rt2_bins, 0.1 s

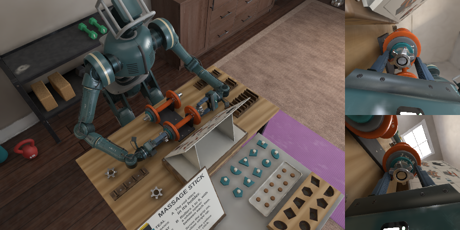R 442 -143 82, 1 100 -1, 30 0 95, 68. L 447 139 81, -1 -100 0, -30 0 96, 68. Base. Camera 1030 -569 1216, -46 39 -79, 67 74 -3

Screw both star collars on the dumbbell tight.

0 128 128 128 129 88 128 97 128 128 128 128 170 128 97 128 128 128
